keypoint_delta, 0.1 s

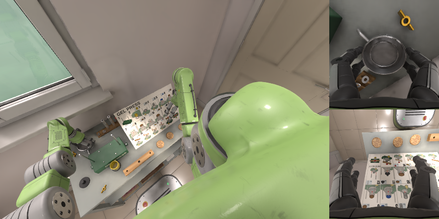R 81 587 426, 0 100 0, -79 0 -61, 126, tips 18 -74 147, 18 74 147, -18 74 147, -18 -74 147. L -549 793 291, 0 100 0, -99 0 15, 94, tips 19 56 147, 18 -54 147, -18 -54 147, -18 53 146. Base. Camera 814, 0 81 59, 100 0 0

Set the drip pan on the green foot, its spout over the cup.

R500500500 L500501500519500497481500503t500484501i500528498m500529498r500471498
